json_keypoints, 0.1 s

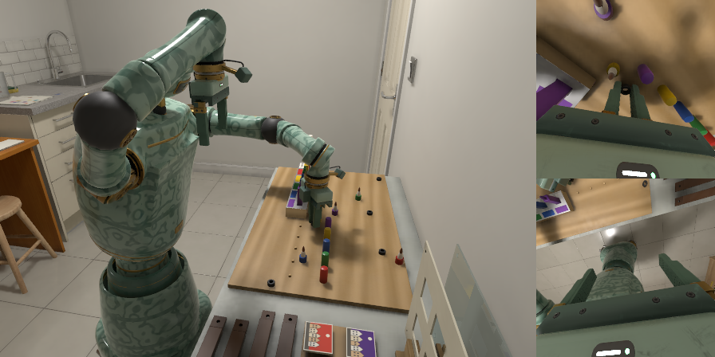R 378 -164 341, 0 0 -100, 0 -100 0, 110. L 609 -17 36, 0 0 -100, 52 -86 0, 17. Base. Camera 667 -888 590, -20 88 -43, 98 22 -1
{"right": {"points": [378.3, -164.5, 461.0, 378.0, -99.5, 341.0, 378.0, -229.5, 341.0]}, "left": {"points": [609.2, -16.6, 155.9, 619.0, -32.5, 35.9, 599.9, -0.7, 35.9]}, "base": [0.0, 0.0, 0.000]}

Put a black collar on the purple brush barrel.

{"right": {"points": [377.8, -164.3, 461.2, 377.7, -99.3, 341.2, 377.7, -229.3, 341.2]}, "left": {"points": [609.3, -15.7, 194.2, 618.8, -30.4, 74.2, 601.0, -1.0, 74.2]}, "base": [0.2, 0.2, 0.000]}
